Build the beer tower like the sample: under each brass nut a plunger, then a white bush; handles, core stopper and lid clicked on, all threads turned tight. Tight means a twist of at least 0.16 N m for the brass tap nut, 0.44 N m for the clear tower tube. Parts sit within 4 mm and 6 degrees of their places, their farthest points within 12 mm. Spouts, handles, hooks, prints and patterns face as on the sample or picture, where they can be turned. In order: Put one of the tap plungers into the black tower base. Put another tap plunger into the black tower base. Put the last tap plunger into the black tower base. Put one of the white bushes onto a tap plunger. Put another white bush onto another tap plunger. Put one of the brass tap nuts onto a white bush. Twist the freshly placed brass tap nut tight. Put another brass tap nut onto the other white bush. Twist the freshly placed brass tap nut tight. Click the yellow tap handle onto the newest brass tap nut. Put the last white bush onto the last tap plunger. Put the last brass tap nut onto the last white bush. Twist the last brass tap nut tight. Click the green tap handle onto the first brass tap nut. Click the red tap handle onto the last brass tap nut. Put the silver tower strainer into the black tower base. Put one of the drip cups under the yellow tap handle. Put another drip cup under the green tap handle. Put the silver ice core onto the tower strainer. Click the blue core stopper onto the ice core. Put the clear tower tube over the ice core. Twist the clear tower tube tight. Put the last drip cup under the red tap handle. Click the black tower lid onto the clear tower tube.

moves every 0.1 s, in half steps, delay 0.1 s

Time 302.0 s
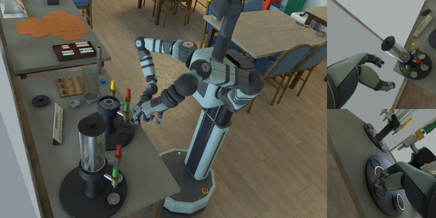C541 R504783535488598487435482426000t514533605i521544606m506544606r491536547e496701606 L514661415500600500599500513055t513495604i520427605m506427606r492466555e601626444

R490510431498538502500
R487512439500538502500
R480512452500530502500
R475510466500520500500
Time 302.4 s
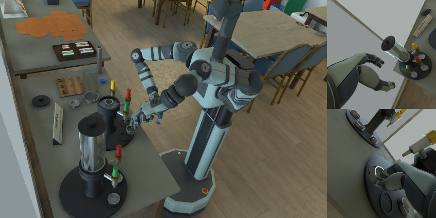C541 R501785520484598490418481446000t514533605i521544606m506544606r491536547e496711593 L514661415500600500599500513055t513495604i520427605m506427606r492466555e601626444

R472508480500510500500
R471508488
R479504490
hold
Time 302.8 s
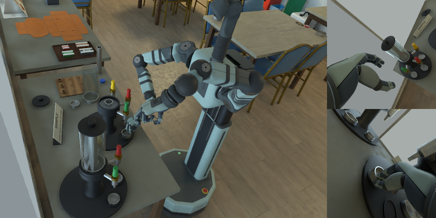C541 R496787516483598491415481452000t514533605i521544606m506544606r491536547e500718596 L514661415500600500599500513055t513495604i520427605m506427606r492466555e601626444

hold
hold
hold
hold
hold
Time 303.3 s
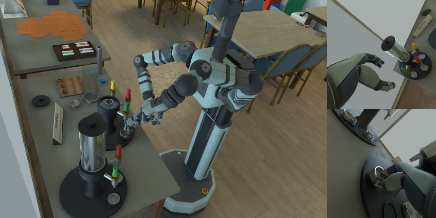C541 R495787515483598491415481451000t514533605i521544606m506544606r491536547e500718596 L514661415500600500599500513055t513495604i520427605m506427606r492466555e601626444

R500498504
hold
hold
hold
R500504502500502500500
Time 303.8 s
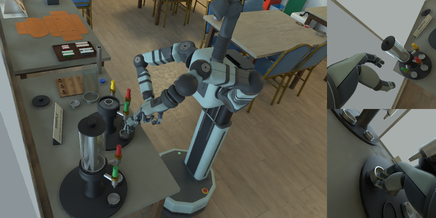C541 R495787516483598491415481451000t514533605i521544606m506544606r491536547e500717597 L514661415500600500599500513055t513495604i520427605m506427606r492466555e601626444

R498508502500502498500
R500510502
R502510504
R502508502
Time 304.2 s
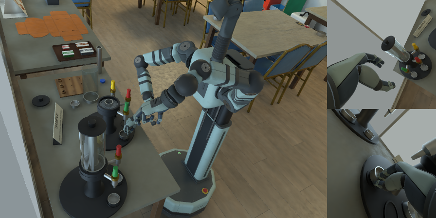C541 R494789516484598491414482452000t514533605i521544606m506544606r491536547e501719597 L514661415500600500599500513055t513495604i520427605m506427606r492466555e601626444

R502508502e506510502
R502508502e506510502
R502506502e504506500
R502502500e502502498
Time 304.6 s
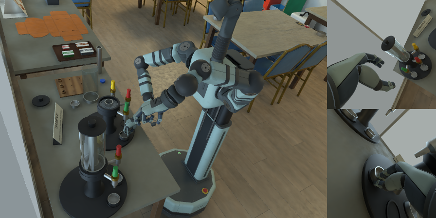C541 R494791516484598491414482452000t514533605i521544606m506544606r491536547e501720597 L514661415500600500599500513055t513495604i520427605m506427606r492466555e601626444

Re502502500
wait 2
R502500502t502512496i498495498m499493496
Rt500501500i500499500m500499500
Rt500499500i500501500m500501500
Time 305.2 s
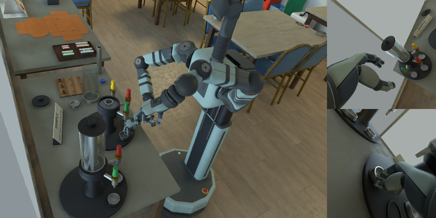C541 R494791516484598491414482452000t513532605i521544606m506544606r491536547e501720596 L514661415500600500599500513055t513495604i520427605m506427606r492466555e601626444

hold
Rt500500499i500501500m500501499
Rt500499499i500501500m500501499
Rt500496499i499505500m500505499
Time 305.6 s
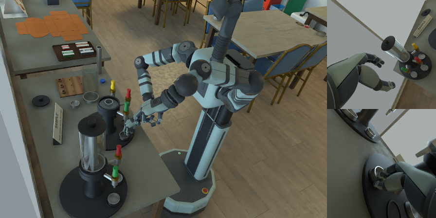C541 R494791516484598491414482452002t513531605i521545606m506546606r491536547e501720596 L514661415500600500599500513055t513495604i520427605m506427606r492466555e601626444

Rt500492499i500511499m499509499r500499504
Ri499510499r501497505
Rt499496500i499505499m499504500r501498506
Rt499500500i499501500r500499505
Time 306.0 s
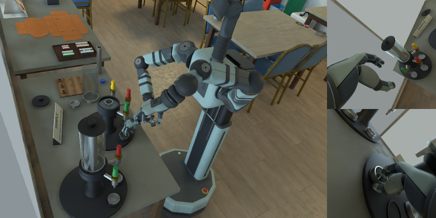C541 R494791516484598491414482452018t513524604i520555605m506554605r492534551e501720596 L514661415500600500599500513055t513495604i520427605m506427606r492466555e601626444

Rr500500504
Ri500499500
hold
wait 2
R502490502
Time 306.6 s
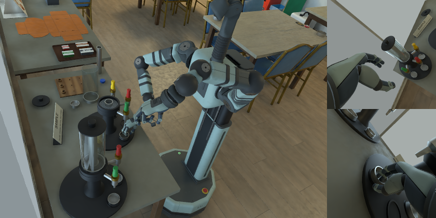C541 R494791516484598491414482452016t512525604i520554605m505554605r492534555e501720596 L514661415500600500599500513055t513495604i520427605m506427606r492466555e601626444

R502476502
R511472511t500496500i500504500m500504500
R530480525t500492500i500508500m500508500
R536494549500502498500t500489500i500511500m500511500
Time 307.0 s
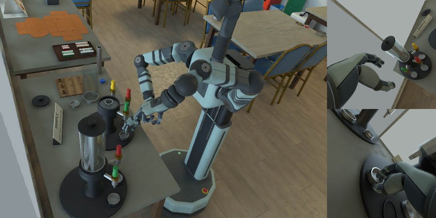C541 R497787518484598491414482452022t512522604i520557605m505557605r492534555e500717597 L514661415500600500599500513055t513495604i520427605m506427606r492466555e601626444

R526502576500508498500t500488500i500512500m500511500
R502506600502512498500t500489500i500510500m500510500
R475504610502514498500e497458556
R459502611502514496500
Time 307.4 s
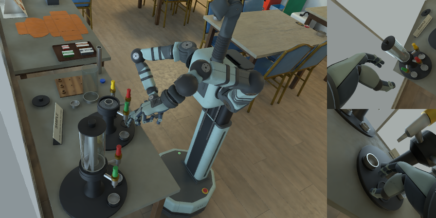C541 R497787536485599493411483459047t512509604i520569605m505569605r492534555e496706600 L514661414500600500599500513055t513495604i520427605m506427606r492466555e601626444

R449498608502512496500
R443492602502512498500
R438486599502512498500
R436480595500512498500
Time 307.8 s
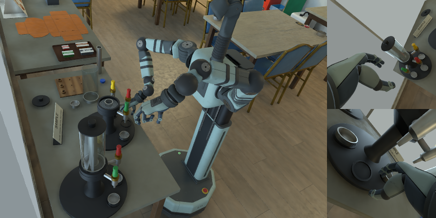C541 R485786558487599495407486467050t512508604i520570605m505570605r492534555e503697623 L514661415500600500599500513055t513495604i520427605m506427606r492466555e601626444

R436476593500512496500
R436472591502512496500
R436468591502510498500
R436464591502510498500
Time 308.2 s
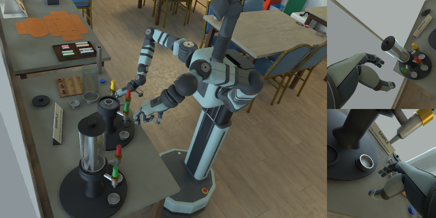C541 R471781577488599496404488474050t512508604i520570605m505570605r492534555e515689638 L514661415500600500599500513055t513495604i520427605m506427606r492466555e601626444

R436460591502512498500
R439454587500512498500
R441450587500510496500
R443448586502510496500
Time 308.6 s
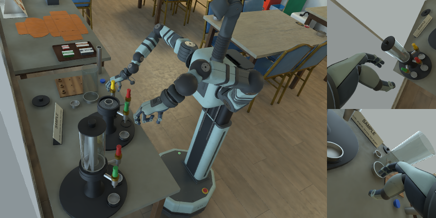C541 R458772596490600497402490482050t512508604i520570605m505570605r492534555e527687647 L514661415500600500599500513055t513495604i520427605m506427606r492466555e601626444

R445446586502512498500
R447442584502512498500
R449438584502510498500
R451436584500510498500
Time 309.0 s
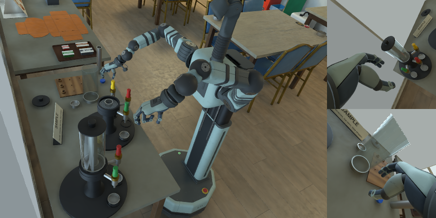C541 R447760614492600499401492490050t512508604i520570605m505570605r492534555e532687649 L514661415500600500599500513055t513495604i520427605m506427606r492466555e601626444

R453434582500512496500
R455430583500512496500
R457430581502512498500
R461428581502512498500
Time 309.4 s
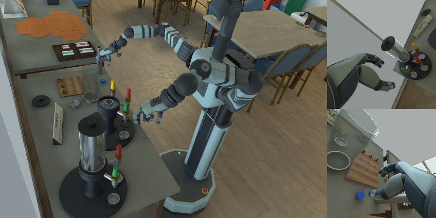C541 R437747631495600499400495498050t512508604i520570605m505570605r492534555e530686649 L514661415500600500599500513055t513495604i520427605m506427606r492466555e601626444

R463426581502512498500
R465426581500512498500
R467426586500514496500
R473438580500514496500
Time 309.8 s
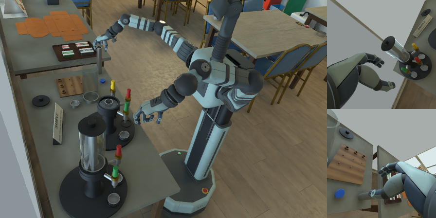C541 R429732649497600499400497507050t512508604i520570605m505570605r492534555e522681644 L514661415500600500599500513055t513495604i520427605m506427606r492466555e601626444

R480456569500512496500
R487470563500512496500
R492500553502512498500
R496534542502512498500
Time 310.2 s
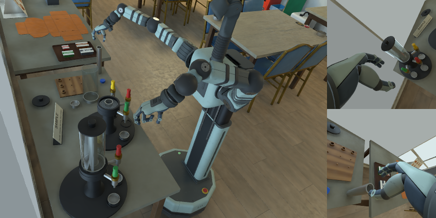C541 R425726662499600499401499515050t512508604i520570605m505570605r492534555e511675634 L514661415500600500599500513055t513495604i520427605m506427606r492466555e601626444

R500554526
R501554512
R504536504
R506512501
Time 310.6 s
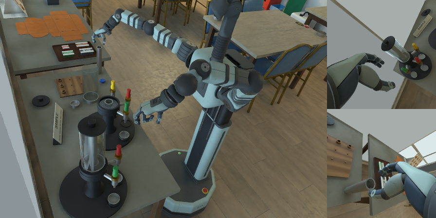C541 R425737666500600500402500519050t512508604i520570605m505570605r492534555e508679632 L514661415500600500599500513055t513495604i520427605m506427606r492466555e601626444

hold
hold
hold
hold
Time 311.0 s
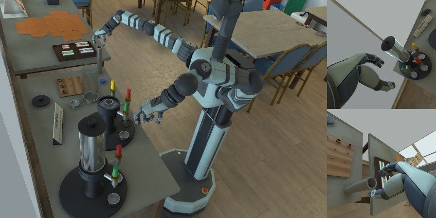C541 R425737666500600500402500519050t512508604i520570605m505570605r492534555e509679633 L514661415500600500599500513055t513495604i520427605m506427606r492466555e601626444

hold
R504496496
hold
R504496496
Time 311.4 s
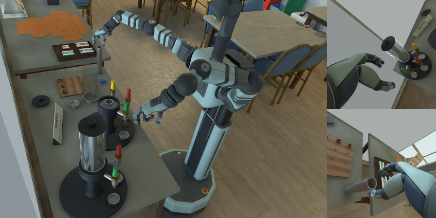C541 R425736666500600500402500519050t512508604i520570605m505570605r492534555e509679633 L514661415500600500599500513055t513495604i520427605m506427606r492466555e601626444

hold
hold
R502516496
R502534494
R504542496
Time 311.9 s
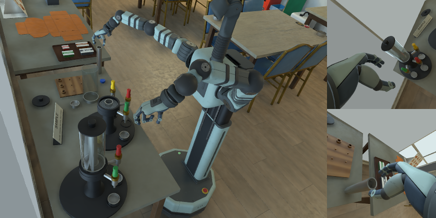C541 R425739665500600500402500519050t512508604i520570605m505570605r492534555e510680634 L514661415500600500599500513055t513495604i520427605m506427606r492466555e601626444

R504536498t500503500i500498500m500498500
R504522500t500507500i500495500m500495500
R504508498t500510500i500491500m500491500
Rt500511500i500489500m500489500
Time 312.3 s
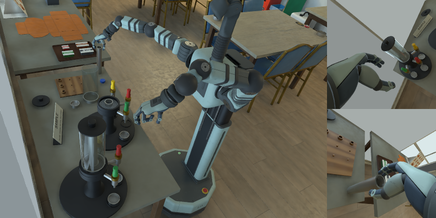C541 R425746665500600500402500519043t512512604i520567605m505568605r492534555e510683634 L514661415500600500599500513055t513495604i520427605m506427606r492466555e601626444

Rt500504500i500495500m500494500
Rt501503500m500499500
Rt501510498i499498499m500497498r500500498
Rt501516496i499494498m500494497
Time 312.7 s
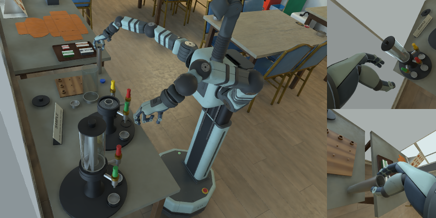C541 R425746665500600500402500519032t513517604i520561605m505562606r492534555e510683634 L514661415500600500599500513055t513495604i520427605m506427606r492466555e601626444

R504490498r500500497
R504482496t501515496i499491498m500490497
R505466492r500500498
R509450485500498500500r500500498
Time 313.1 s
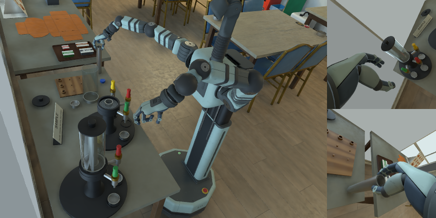C541 R425744665500600500402500519029t513520604i520560605m506562605r492534552e511681635 L514661415500600500599500513055t513495604i520427605m506427606r492466555e601626444

R512430475500496502500i500493499m499491498r500500498
R517420465500494502500
R520414452500492500500t500515496r500500498
R523412440500490500500
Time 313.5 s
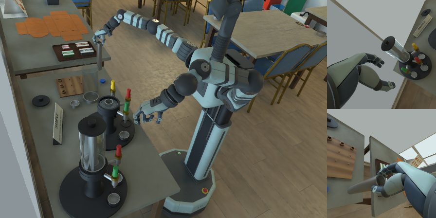C541 R427731659499600500401499516028t513519604i520560605m505561605r492534550e516678639 L514661415500600500599500513055t513495604i520427605m506427606r492466555e601626444

R526414428500490500500
R529418422500488500500r500501499
R531420416500488500500
R531426416500490500500
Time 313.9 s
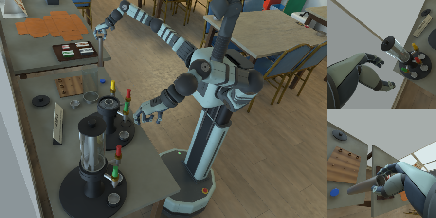C541 R431714644499600500400499508028t512519604i520559605m505561605r492534548e519676642 L514661415500600500599500513055t513495604i520427605m506427606r492466555e601626444

R523446436500492500500
R516462453500494498500r500501499
R513474467500496498500e499480494
R513474469500496500500e506470499
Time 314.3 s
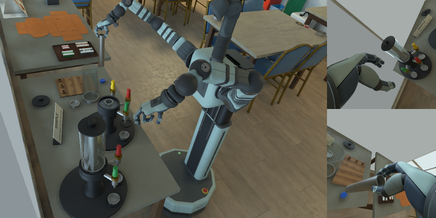C541 R435704632500600500400500503028t512519604i520559605m505561605r492535548e518673641 L514661415500600500599500513055t513495604i520427605m506427606r492466555e601626444

R515472469500496500500e508470499
R519464459500494500500e508464497
R526452434500492500500e509452493
R529442412500490500500e507442487
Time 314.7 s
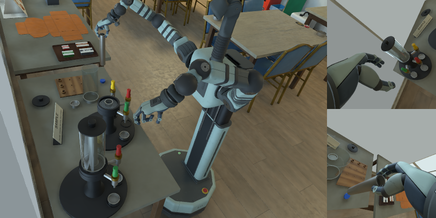C541 R437699624500600500400500499028t512519604i520559605m505561605r492536547e520666641 L514661415500600500599500513055t513495604i520427605m506427606r492466555e601626444

R534440403500488500500e504438480
R534444403500488500500e502440476
R532446400498488500500
R532448400498488500500
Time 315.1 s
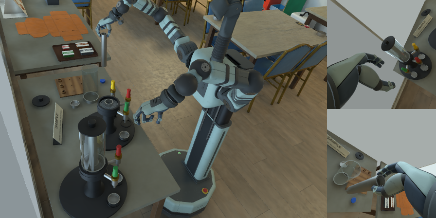C541 R443688605500600501400500491028t512519604i520559605m505561605r492536547e521654636 L514661415500600500599500513055t513495604i520427605m506427606r492466555e601626444

R533452398500486500500
R533456396500486500500
R533458396500486500500e502440452
R533460396498486500500
